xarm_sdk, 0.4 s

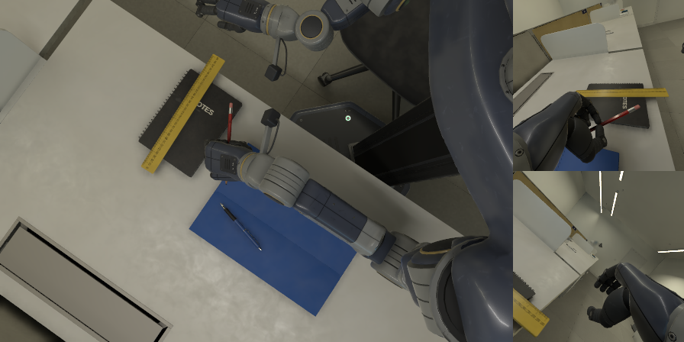R 322 -349 97, 51 -37 -78, 67 -39 63, 37, tips 15 21 124, 21 73 125, 4 73 126, -12 74 122, -28 75 109. L 341 -78 71, -8 -35 -93, -97 24 0, 0, tips 18 -35 106, 20 -52 108, 7 -44 67, -10 -42 59, -22 -41 54. Camera 306 69 943, -2 -9 -100, -98 19 0
right.set_servo_cartesian([322.5, -348.6, 97.4, 141.1, 2.8, 57.8])
right.set_gripper_position(329)
right.move_thumb(14.7, 20.6, 124.2)
right.move_index(21.0, 72.7, 125.3)
right.move_middle(3.9, 72.8, 125.5)
right.move_ring(-12.3, 73.6, 121.8)
right.move_little(-27.6, 75.4, 109.4)
left.set_servo_cartesian([341.1, -78.3, 71.0, -179.8, -21.0, -103.9])
left.set_gripper_position(0)
left.move_thumb(18.3, -35.3, 106.1)
left.move_index(19.7, -51.8, 107.8)
left.move_middle(6.5, -44.3, 67.3)
left.move_ring(-9.8, -41.8, 59.3)
left.move_little(-21.7, -40.8, 54.2)

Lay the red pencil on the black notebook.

right.move_thumb(14.6, 20.9, 124.2)
right.move_middle(3.9, 72.9, 125.1)
right.move_ring(-12.3, 73.0, 121.7)
right.move_little(-27.1, 75.2, 108.7)
left.set_servo_cartesian([365.1, -102.7, 72.7, -179.9, -21.2, -121.2])
left.move_thumb(18.3, -40.3, 104.2)
left.move_index(19.8, -47.3, 105.5)
left.move_middle(6.6, -44.8, 63.8)
left.move_ring(-9.8, -42.7, 57.3)
left.move_little(-21.9, -41.8, 51.5)
